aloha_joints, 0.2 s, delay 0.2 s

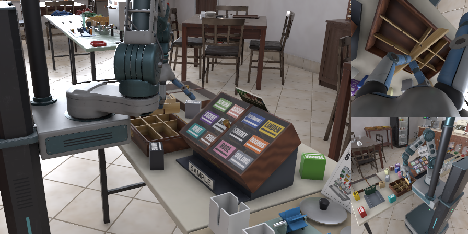R joints 47 -102 14 129 -1 37 -23, 342 127 134, -1 1 -100, 19 98 0, 0, tips 0 -7 156, 126 0 136, 0 9 156, -126 0 136. Torso joints 584. Base. Camera -165 -1065 594, 40 84 -37, 90 -43 1
[0.815, -1.774, 0.244, 2.249, -0.015, 0.651, -0.408, 0.00, 0.000, -0.007, 0.156, 0.126, 0.000, 0.136, 0.000, 0.009, 0.156, -0.126, 0.000, 0.136, 0.584, 0.000, 0.000, 0.000]

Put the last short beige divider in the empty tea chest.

[0.901, -1.708, 0.270, 2.359, -0.017, 0.522, -0.763, 0.00, 0.000, 0.009, 0.147, 0.126, 0.000, 0.136, 0.000, -0.017, 0.137, -0.126, 0.000, 0.135, 0.585, 0.000, 0.000, 0.000]
